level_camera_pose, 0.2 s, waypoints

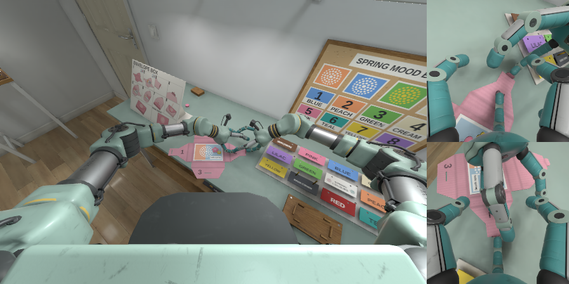R 140 557 423, -71 69 13, 49 36 79, 105, tips 0 -60 147, 52 30 147, -53 30 147. L 124 573 453, 79 60 14, 60 -71 -36, 101, tips 0 61 147, 52 -30 146, -48 -23 147. Base. Head 0 52. Camera 621, 0 79 61, 100 0 0
R535639356429569513549536579105t500500500i500500500m500500500 L531643363579560514560429464101t500500500i500500500m500500500 B500500500 E500500

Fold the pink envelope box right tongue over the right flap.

R533639356429569512549537579104m501499500 L532645363580559514560429463115t500499501m487481498 E499500
